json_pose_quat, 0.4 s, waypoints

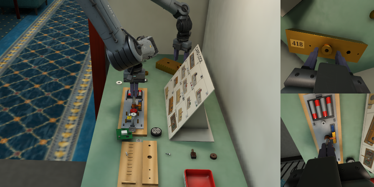R 225 48 99, -1 1 -100, 100 0 -1, 7. L 480 427 92, 1 0 -100, -77 64 0, 55. Base. Camera 262 -1110 849, -1 84 -54, 100 2 2
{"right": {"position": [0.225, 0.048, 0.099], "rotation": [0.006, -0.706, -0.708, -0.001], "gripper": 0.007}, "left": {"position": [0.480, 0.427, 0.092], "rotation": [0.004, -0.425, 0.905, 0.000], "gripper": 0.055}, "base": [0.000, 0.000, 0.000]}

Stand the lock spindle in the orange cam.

{"right": {"position": [0.225, 0.048, 0.093], "gripper": 0.000}}
